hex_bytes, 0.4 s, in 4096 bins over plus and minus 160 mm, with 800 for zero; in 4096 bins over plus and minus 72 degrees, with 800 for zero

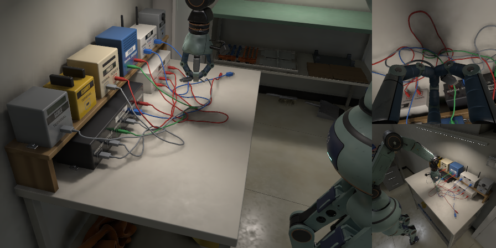R 49 429 936, 0 100 0, -90 0 -44, 0, tips 0 -6 132, 9 3 133, -4 3 133. Base. Camera 565, 2 54 84, 100 -4 0

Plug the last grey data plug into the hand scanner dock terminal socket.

800800800800800800FE18008008008008008008008008008008B1800
